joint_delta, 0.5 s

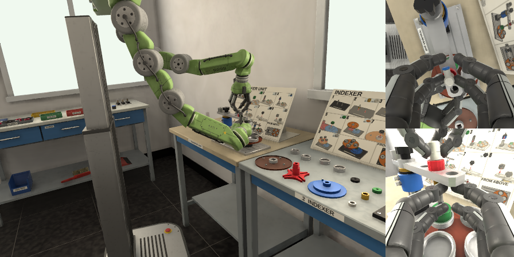R joints 18 17 -3 48 -114 94 123, 567 -95 119, 50 87 -3, 87 -50 0, 3, tips 18 -10 147, 18 9 146, -18 10 147, -18 -10 147. L joints -32 38 24 34 35 -133 -104, 567 -43 193, -1 28 -96, 100 -5 -3, 9, tips 19 13 147, 18 -13 146, -18 -13 147, -18 13 146. Torso joints 833. Base. Camera 63 -1243 455, 20 94 -26, 97 -23 -8

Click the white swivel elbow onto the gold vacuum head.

R500500500500500500500501t500500500i500500500m500500499r500500500 L500502495500496506496518t500511500i500490500m500504495r500496495 B500500500
